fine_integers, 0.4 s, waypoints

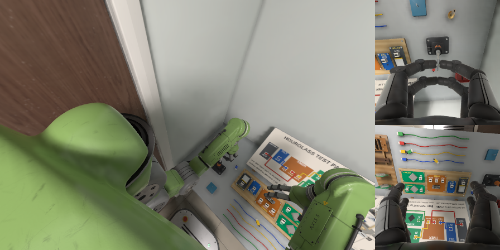R 416 -190 235, 0 0 -100, 0 100 0, 126, tips 18 -74 147, 18 74 147, -18 74 147, -18 -74 147. L 494 119 146, 0 0 -100, 17 98 0, 1, tips 19 9 130, 18 -8 130, -18 -5 129, -18 6 129. Base. Camera 90 51 833, 48 43 -77, 66 -75 0
41640,-18987,23451,0,-31401,11,12610,1842,-7386,14666,1842,7369,14672,-1842,7368,14672,-1842,-7368,14672,49387,11916,14585,-2757,-31291,-24,105,1860,902,13010,1842,-802,13022,-1842,-549,12940,-1842,622,12925,0,0,0

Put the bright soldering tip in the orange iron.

41637,-18984,23453,-1,-31392,26,12610,1842,-7381,14669,1842,7362,14675,-1842,7362,14675,-1842,-7362,14674,49446,11999,14188,-2762,-31295,-26,0,1856,226,12581,1842,361,12358,-1842,515,12309,-1842,-332,12306,-3,-4,2
